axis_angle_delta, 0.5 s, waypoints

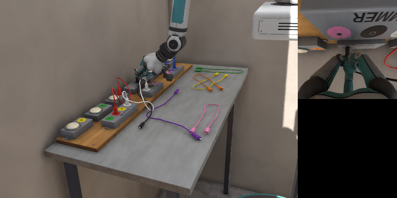R 668 -39 67, 74 0 -67, 56 56 61, 23, tips 0 22 112, -6 5 130, 2 13 144, 16 -17 85, -12 4 144. Base. Camera 79 1074 473, 41 -83 -38, -91 -42 -5

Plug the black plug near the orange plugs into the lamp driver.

position: 0.4 0.0 0.4; rotation: 0.10 0.99 -0.05 1.2; gripper: 1.6; thumb: 0.0 0.2 -0.1; index: -0.9 0.0 -1.1; middle: -0.1 -1.0 -0.6; ring: -0.3 0.0 0.8; little: 1.1 -0.3 -0.6
base: 0.0 0.0 0.0
